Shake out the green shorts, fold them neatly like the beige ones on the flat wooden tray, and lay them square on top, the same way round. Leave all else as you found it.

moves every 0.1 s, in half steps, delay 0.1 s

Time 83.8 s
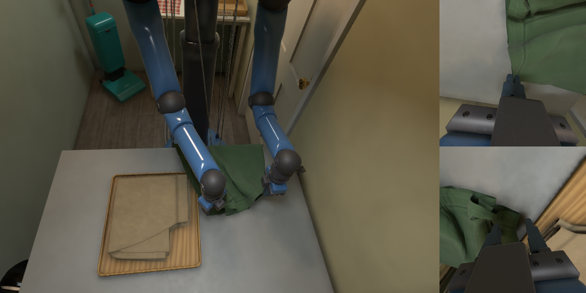C555 R514726336507600504424508435050e472660404 L565713348500600500488500599003e556670426

R500500500502530499500
R498502501502530499500
R500502500502532499500
R500504500502530499500
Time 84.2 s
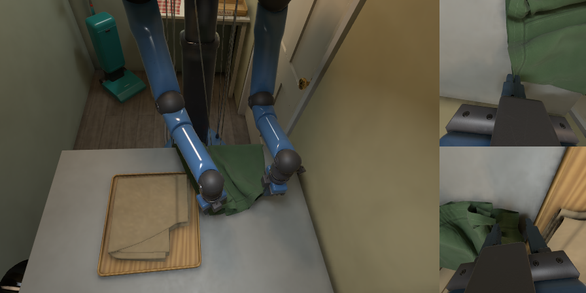C555 R514726336509600504412510453050e471661404 L565713348500600500488500599003e556670426

R501510502502520499500
R499518503502512499500
R500524500
R500528500
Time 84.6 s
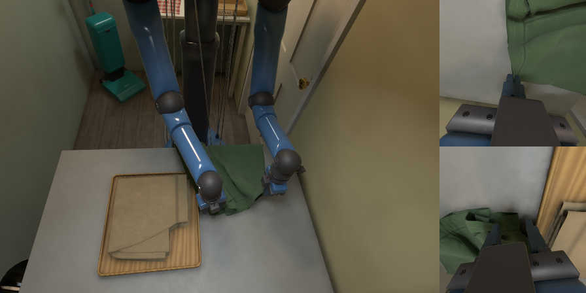C555 R514730336510599504407511466050e471661404 L565713348500600500488500599003e556670426

R500528500
R500526500
R500520500
R500516500
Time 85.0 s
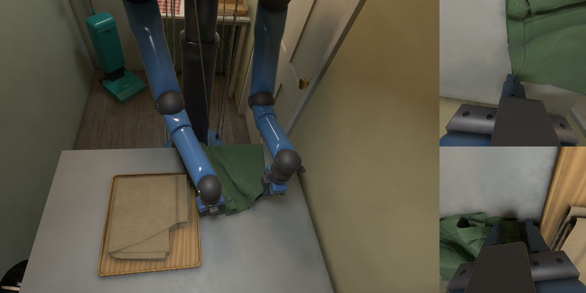C555 R514735336510599504407511466050e471660403 L565713348500600500488500599003e556670426

hold
hold
hold
hold
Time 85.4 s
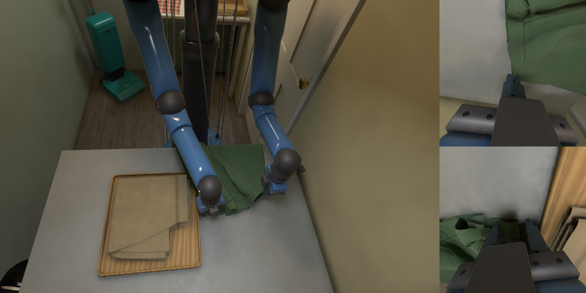C555 R514736336509599504407510466050e472659403 L565713348500600500488500599003e556670426

hold
R500508500502500499494
hold
hold
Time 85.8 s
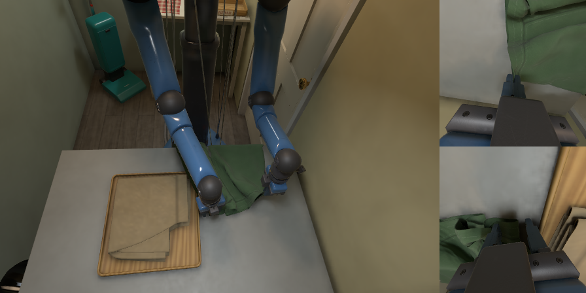C555 R514736336509600504407510466050e472659403 L565713348500600500488500599003e556670426

hold
R503508501501500497500
hold
R501508502501498497494
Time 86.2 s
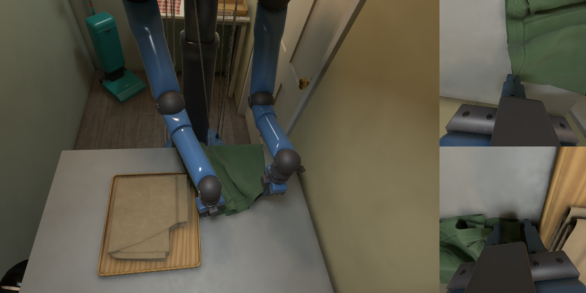C555 R514736336509600503406510466044e472659403 L565713348500600500488500599003e556670426

hold
R504508502502500499493
hold
R507506503501498497494
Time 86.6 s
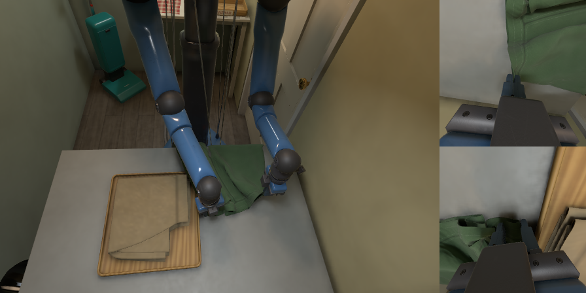C555 R513736336509600503406509467033e472659403 L565713348500600500488500599003e556670426

hold
R504506502501500497494
hold
R501506502502500499494
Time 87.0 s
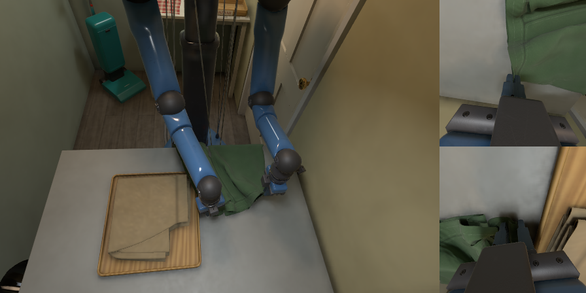C555 R514736336510599503406510466022e472660403 L565713348500600500488500599003e556670426

hold
R498504501500500500494
hold
R498506501
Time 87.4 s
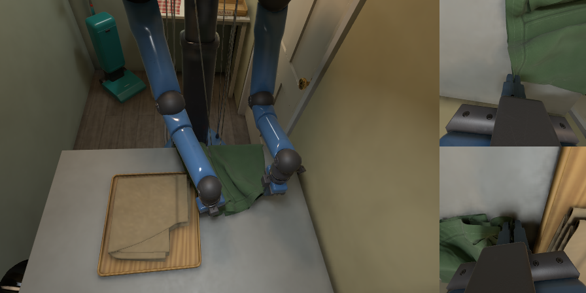C555 R514736336510599504407511466011e472660403 L565713348500600500488500599003e556670426

R498506501500500500497
R498506501500500500497
hold
hold
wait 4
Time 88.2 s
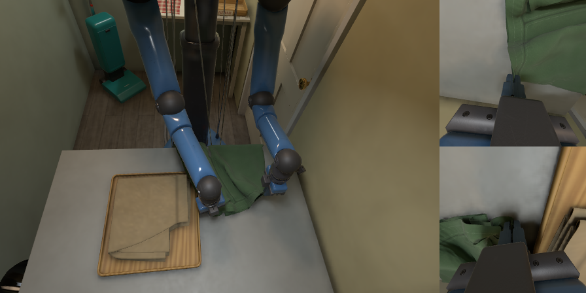C555 R514736336511599503407511466007e472660403 L565713348500600500488500599003e556670426

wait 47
R496492500499500506500
R494478502498502508500 L500498500
R491464501497504509500 L502496499
R487452501498506511495 L503496501
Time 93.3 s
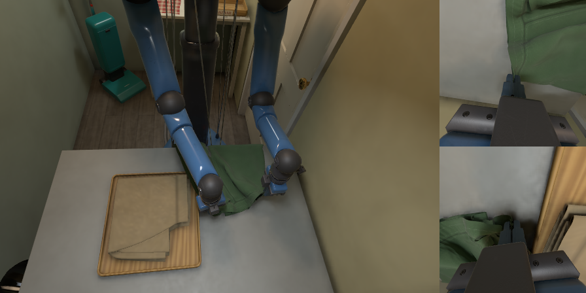C555 R513731336506600502406506468006e472661405 L565713348500600500488500599003e556670426

R482448502498508511500 L503496501
R478450502498508508500 L501496502
R473456506498508504500 L503496501
R465462508499508503500
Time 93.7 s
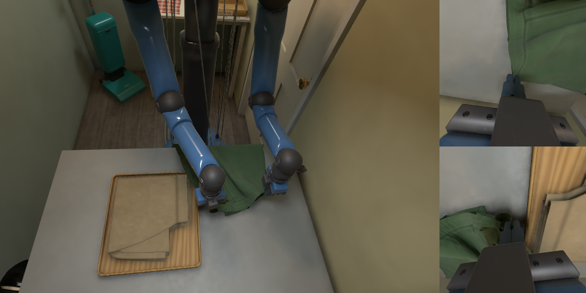C555 R508721337500600500404500473005e470663407 L566712348500600500488500599003e557670425

R460466512501508502500
R455470512500508500500 L501498502
R453476512500510500500 L503498501
R450482511500510500500 L503498501
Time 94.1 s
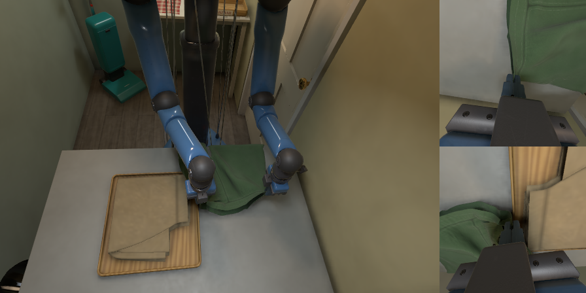C555 R499714340500600500402500480005e465667411 L566712348500600500488500599003e557670425

R449486509500510500500 L503498501
R452490510501510502500 L503500501
R459494507501508502500 L503500501
R469498503500506500500
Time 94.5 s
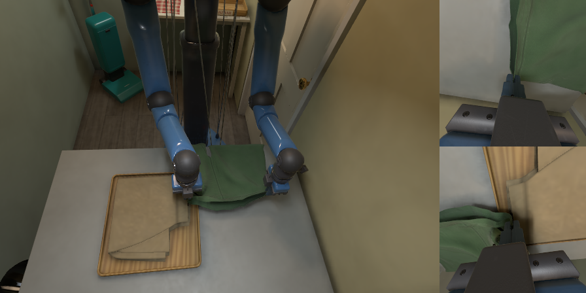C555 R488712341500600500401500486005e460670414 L567712348500600500488500599003e557670425

R484498501
R496500500
R500500500501500502500
hold
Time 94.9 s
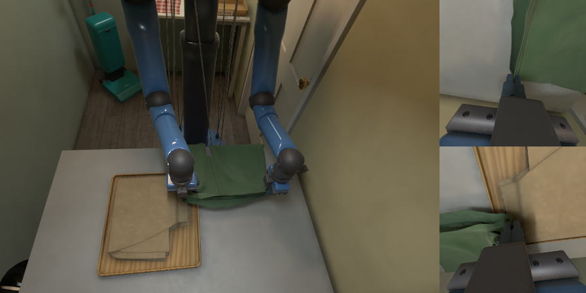C555 R486712342500600500401500488005e459670415 L567712348500600500488500599003e557670425

hold
hold
hold
hold
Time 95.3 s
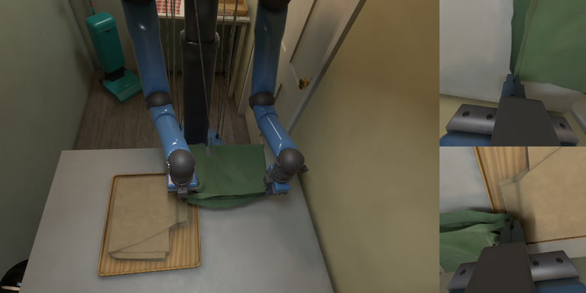C555 R486712342500600500401500488005e459670415 L567712348500600500488500599003e557670425

hold
hold
hold
hold
hold
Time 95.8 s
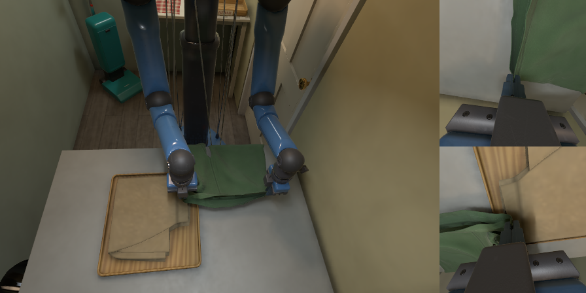C555 R486712342500600500401500487005e459670415 L567712348500600500488500599003e557670425

R498496501 L500496500
R498486501e500488500 L500486500e501486497
R500472500e500472500 L500472500e501470497
R500458500e500460500 L501458502e501460497
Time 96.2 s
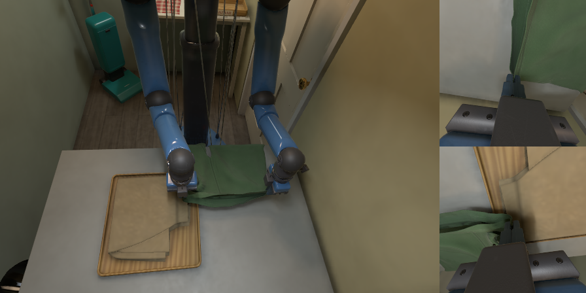C555 R486710342500600500401500487005e459669415 L567709348500600500488500599003e557669425

R500448500e501458497 L501448502e501456497
R500448500e501458497 L500450500e501456497
R500454500e500458500 L500454500e501458497
R500460500e500460500 L500460500e499458498
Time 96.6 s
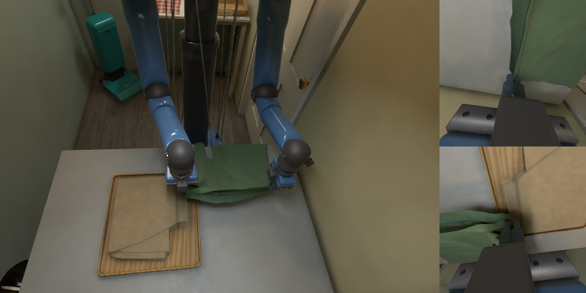C555 R486698342500600500401500488005e459658414 L567698348500600500488500599003e557658425

R500460500e500460500 L500460500e501458497
R500460500e500460500 L500460500e501458497
R500458500e500460500 L500460500e499458498
R498460501e500460500 L501460502e500458500
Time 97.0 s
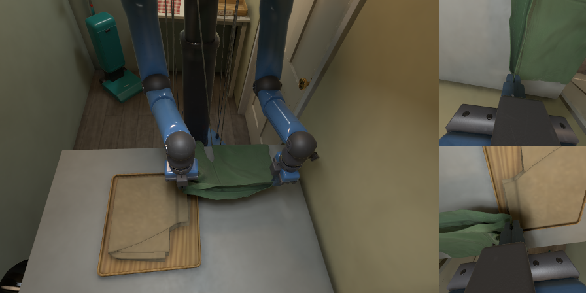C555 R486690342500600500401500488005e459651414 L567690348500600500488500599003e557651425

R498466501e499460503 L501466502e500460500
R500480500e499470503 L500480500e500468500
hold
hold
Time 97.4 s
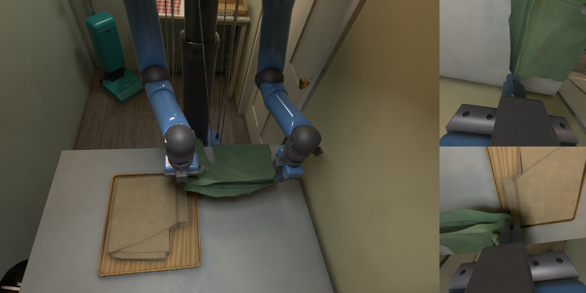C555 R486684342500600500401500488005e459642415 L567684348500600500488500599003e557643425

hold
hold
hold
hold
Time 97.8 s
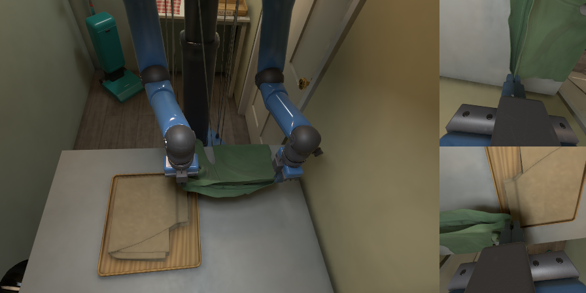C555 R486684341500600500401500488005e459643415 L567684348500600500488500599003e557643425

hold
R496482505492502498500 L499482506492500498500
R493464507483502496500 L498466511484500498500
R490450511477500498500 L495452515477500498500
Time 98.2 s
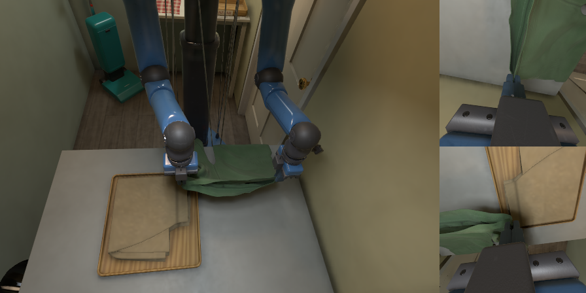C555 R486682342501600496401501488005e459643416 L567682348501600495488505599003e557644427

R488440515473500499500 L496444517473500496500
R486436516470500498500 L495440518471500495500
R488438515469500496500 L494440516469500496500
R489438512470500498500 L495442515469500496500
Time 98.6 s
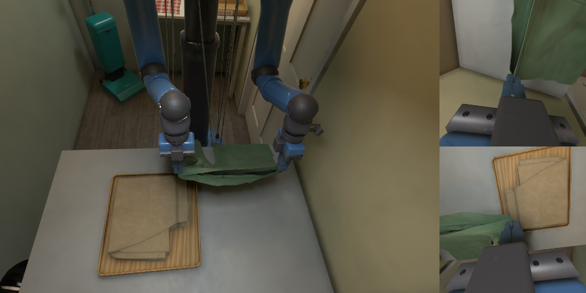C555 R483667345504596472401501488005e455648428 L566668352504596472488528595003e555649439

R489438512470500498500 L497442514472500497500
R487438513472502497500 L497440514472500497500
R487438513472502497500 L496442517471500495500
R488444510475500497500 L498448516473500496500
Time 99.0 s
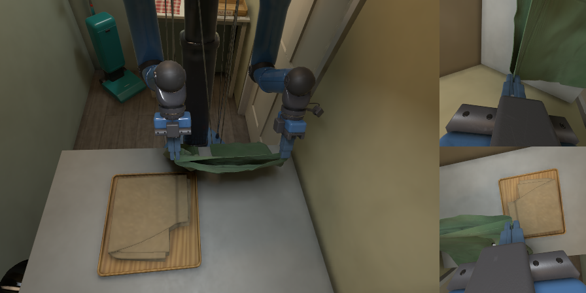C555 R481655348506588454401501488005e453650434 L565657355505589454489546588003e554650446

R489458509480500499500 L500460512481500496500
R493476504488502500500 L502478506489498498500
L503494501
hold
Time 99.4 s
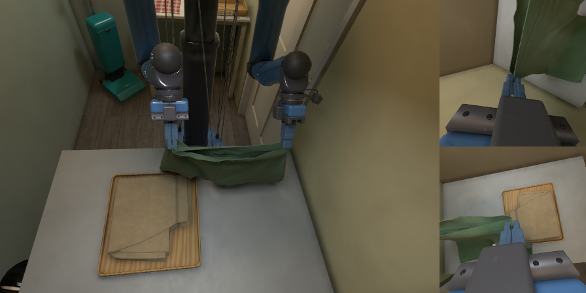C555 R480647350508582443401501487005e451651439 L564649358507582443490557581003e553652453

hold
hold
hold
B498500500
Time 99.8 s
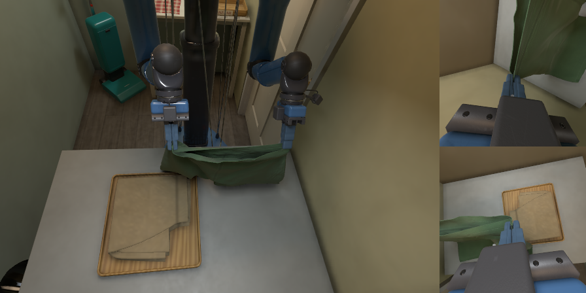C555 R480648349508582443401501487005e451651439 L564650357507582443490557581003e553652452

B491500500
B481500500
B469500501
B459500501
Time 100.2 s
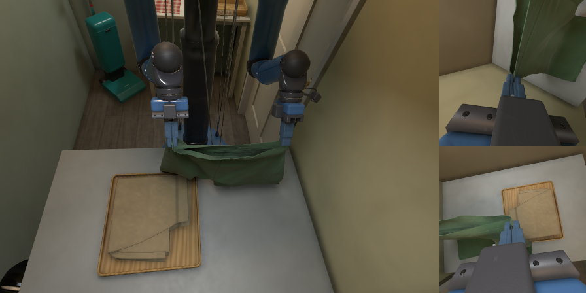C555 R480648353508582443401501487005e451651443 L563650361507582444490557582003e553652456

B450500501
B444500501
B439500501
B437500501
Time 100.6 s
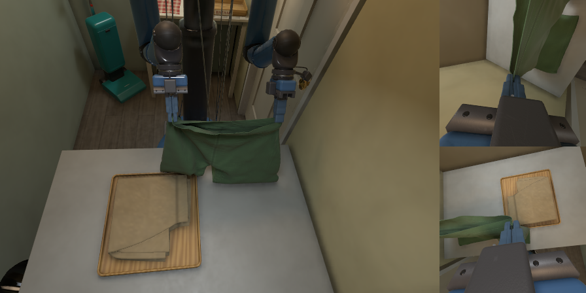C555 R477647381508582443401501487005e448651470 L560649390507582443490557581003e550652484

B436500501
B437500501
B440500501
B445500501
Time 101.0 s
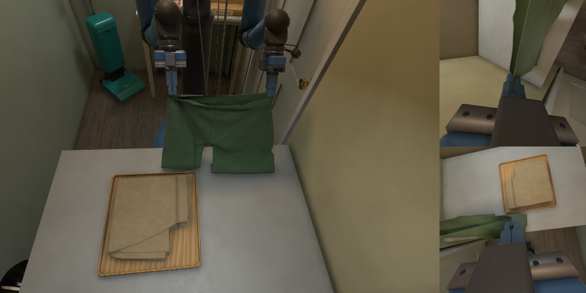C555 R474647409508582443401501487005e444651498 L557649418507582443489557581003e546652512

B451500501
L506504494 B459500501
B470500501
B481500500
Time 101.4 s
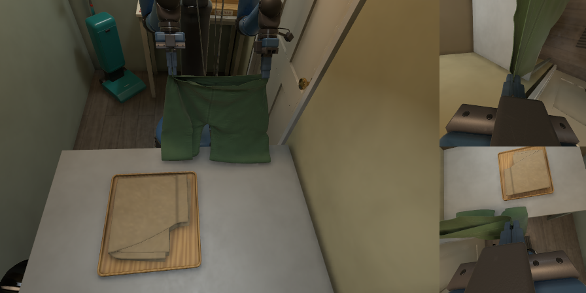C555 R472647427508581443401501486005e442651514 L556649436507582443489558581003e544652528

B491500500
hold
hold
hold
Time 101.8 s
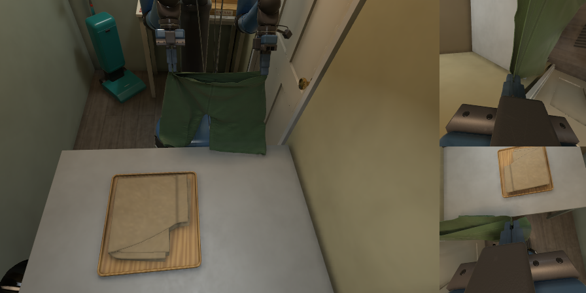C555 R471647430508582443401501486005e442651519 L555649438507582443489557581003e544652534

hold
hold
R499496506500500500500 L499496506500500500500 B500500500
hold
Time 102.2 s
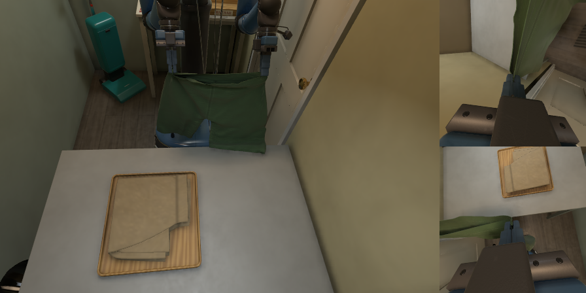C555 R472647430508582443401501486005e442651519 L555649438507582443489557581003e544652533

hold
hold
L503502498
hold
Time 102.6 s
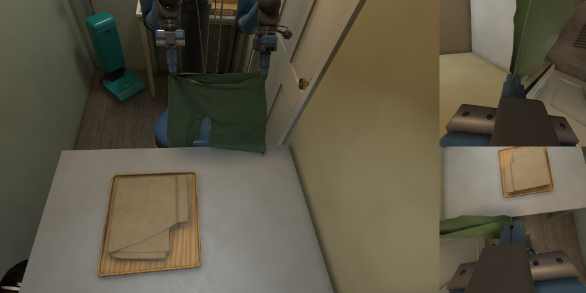C555 R472647429509582443401501486005e442651519 L555649438507582443489557581003e544652533

R498500501
hold
hold
hold
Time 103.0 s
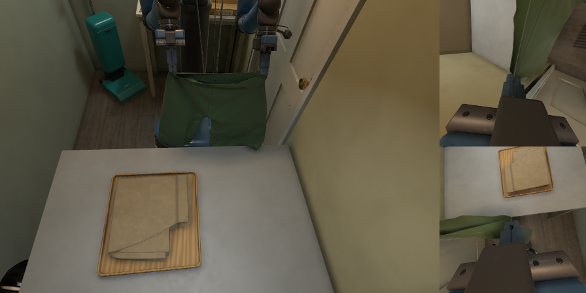C555 R472647430509582443401501486005e442651519 L555649438507582443489557581003e544652533

hold
hold
hold
hold
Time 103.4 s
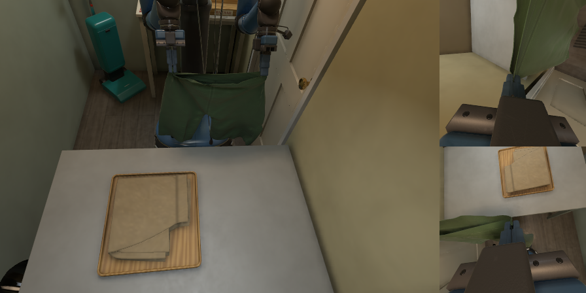C555 R472647430509582443401501486005e442651519 L555649438507582443489557581003e544652533

hold
hold
hold
hold
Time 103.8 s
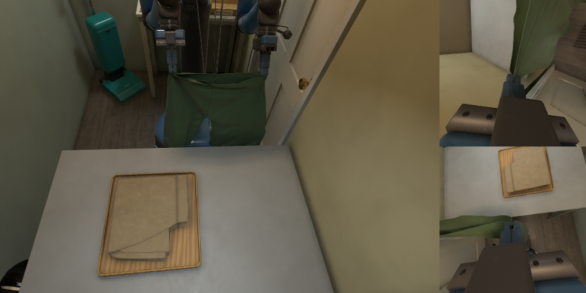C555 R472647430509582443401501486005e442651519 L555649438507582443489557581003e544652533

hold
hold
hold
hold
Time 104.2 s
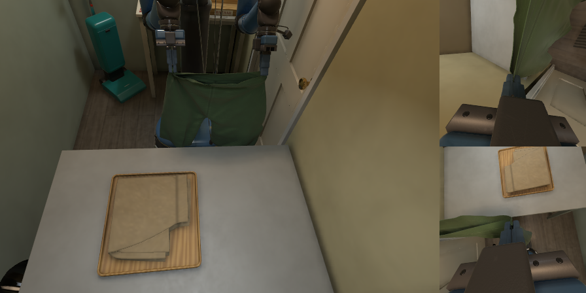C555 R472647430509582443401501486005e442651519 L555649438507582443489557581003e544652533

hold
hold
hold
hold
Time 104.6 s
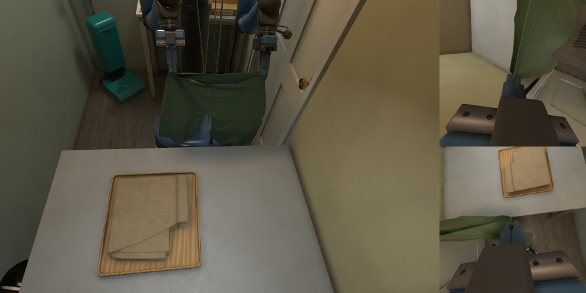C555 R472647430509582443401501486005e442651519 L555649438507582443489557581003e544652533

hold
hold
hold
hold
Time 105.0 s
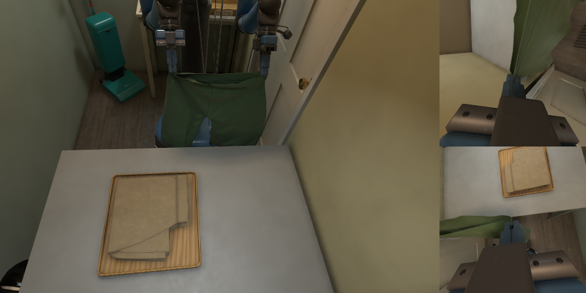C555 R472647430509582443401501486005e442651519 L555649438507582443489557581003e544652533

hold
hold
hold
hold
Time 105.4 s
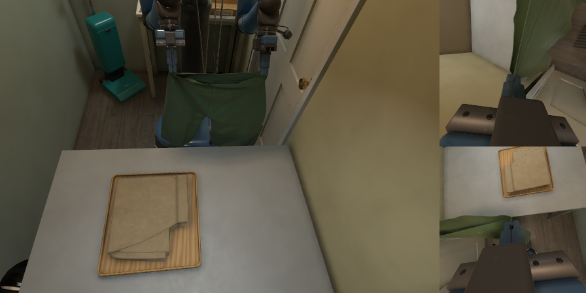C555 R472647430509582443401501486005e442651519 L555649438507582443489557581003e544652533

hold
hold
hold
hold
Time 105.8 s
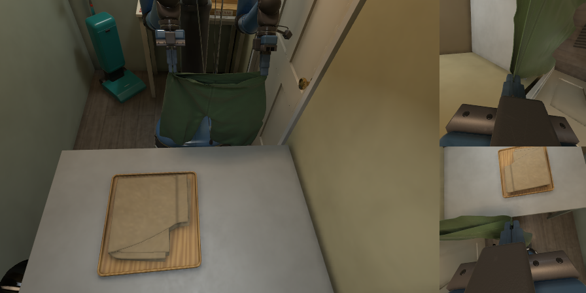C555 R472647430509582443401501486005e442651519 L555649438507582443489557581003e544652533

hold
hold
hold
hold
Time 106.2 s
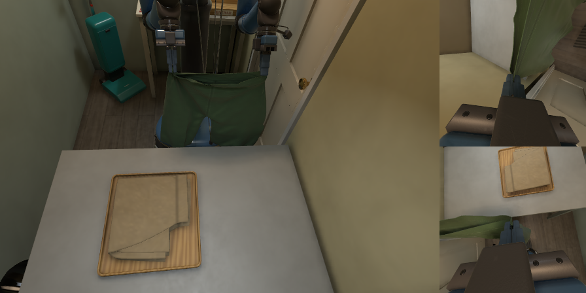C555 R472647430509582443401501486005e442651519 L555649438507582443489557581003e544652533

hold
hold
hold
hold
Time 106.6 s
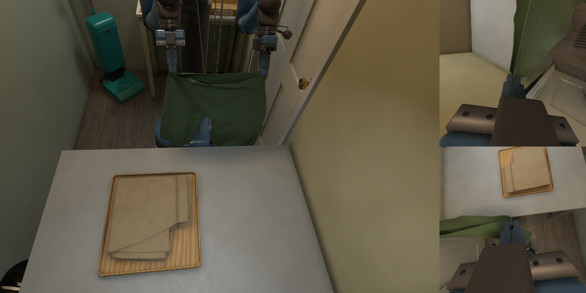C555 R472647430509582443401501486005e442651519 L555649438507582443489557581003e544652533

hold
hold
hold
hold
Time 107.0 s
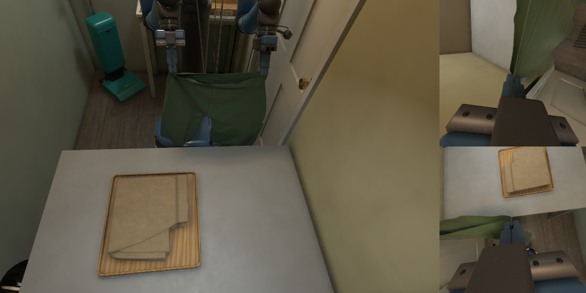C555 R472647430509582443401501486005e442651519 L555649438507582443489557581003e544652533

hold
hold
hold
hold
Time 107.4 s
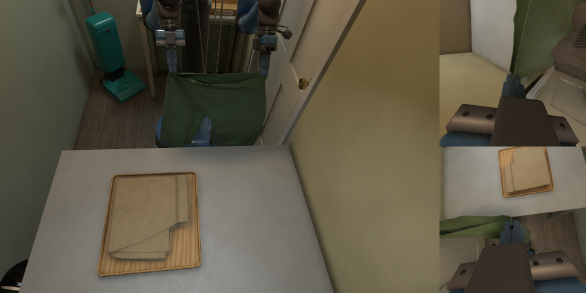C555 R472647430509582443401501486005e442651519 L555649438507582443489557581003e544652533

R501408473472502497500 L504408473471500495500
R503346457452504495500 L506346458450500492500
R497466492491504501500 L502466492489500498500
R496602527530502507500 L499602524531500504500
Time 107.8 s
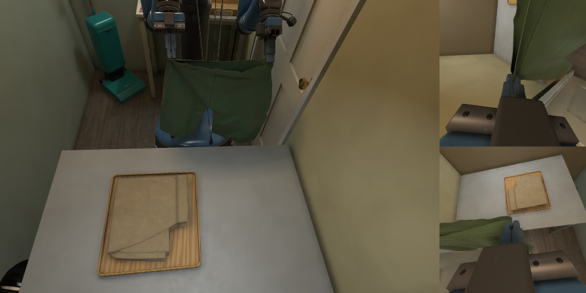C555 R472629425510569428401501487005e444650514 L555631433509569428491572569003e544651528

R498524504506502501500 L502524503506500498500
R501400473469500496500 L505400475470500493500
R500478496496500500500 L502478496494500499500
R496616531537502505500 L498616530537498505500
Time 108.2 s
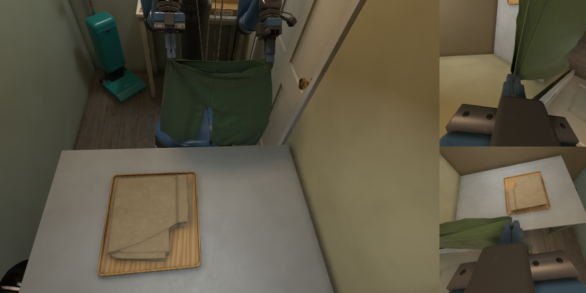C555 R472629425510569428401500487005e444650514 L555631433509569428492572569003e544651529

R495614529535502506500 L498614530534498504500
R497544514 L501544513514500500500
R498508504504500500500
R498502501
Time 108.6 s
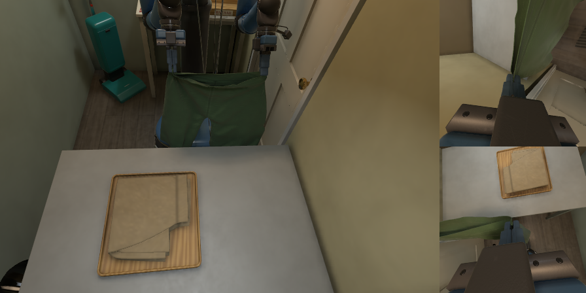C555 R472647430507581442401500487005e442651519 L555649438507581442490558581003e544652534

hold
hold
hold
hold
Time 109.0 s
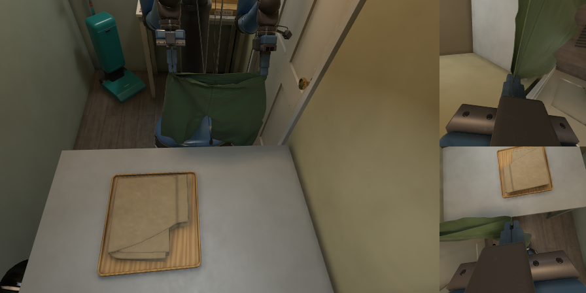C555 R472647430508582443401501487005e442651519 L555649438507582443490558581003e544652533

R497504499501502502500 L503504501
R497518499506502501500 L501518502506500501500
R498536501511500502500 L501536502510500501500
R497554499514500503500 L503554501516498502500
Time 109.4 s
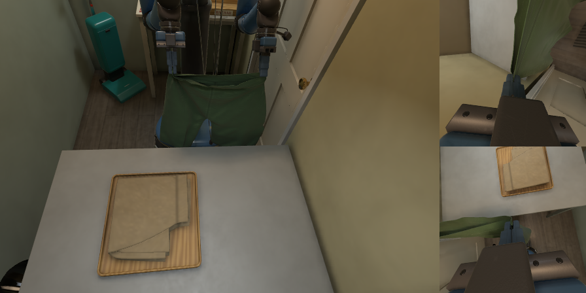C555 R471650430507583445401501487005e442651519 L555652438506583444490556582003e544652534

R497568499518502502500 L502566499520498501500
R497576499521502503500 L502574499523500502500
R496578498524500504500 L502576499523500502500
R498578497524500504500 L501576497523500502500
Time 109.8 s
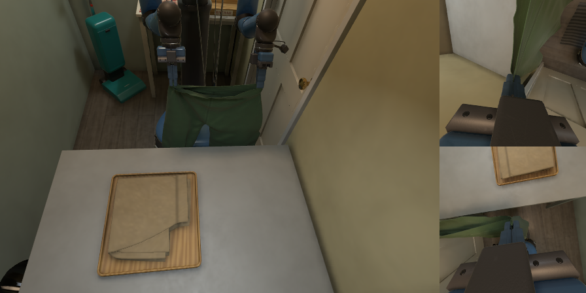C555 R471665430506590457401500488005e441651519 L554666438505590457489543589003e544652533

R497578495524502504500 L500576496524500501500
R498578494524502504500 L501576494524500501500
R497576492524500504500 L502576492523500502500
R498576489521500503500 L502576489521500503500
